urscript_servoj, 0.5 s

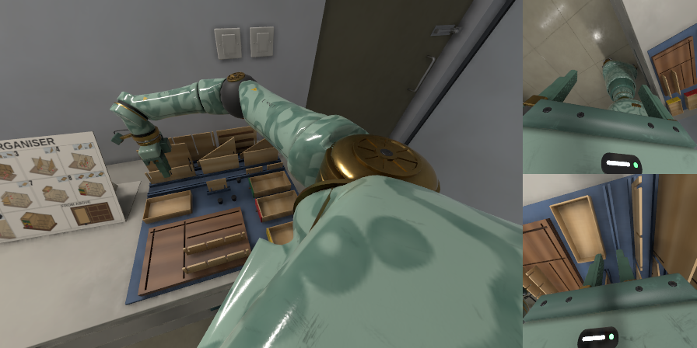R joints 98 36 -102 64 -112 98 -48, 591 -288 127, -5 2 -100, 71 -70 -5, 24. L joints 142 48 -110 112 159 -113 97, 402 219 361, 0 0 -100, 0 -100 0, 110. Torso joints 326. Base. Head -62 46. Camera 109 -71 543, 33 -61 -72, -88 -48 0
servoj([1.7153, 0.6198, -1.7835, 1.1227, -1.9557, 1.7140, -0.8345]) # right
rq_move(199) # right
servoj([2.4844, 0.8337, -1.9258, 1.9590, 2.7836, -1.9792, 1.6953]) # left
rq_move(0) # left
set_torso([0.326])
set_base([0.000, 0.000, 0.0000])
set_head([-1.0754, 0.7999])

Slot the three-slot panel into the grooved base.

servoj([1.6511, 0.5225, -1.7754, 0.7910, -1.9330, 1.6375, -1.0133]) # right
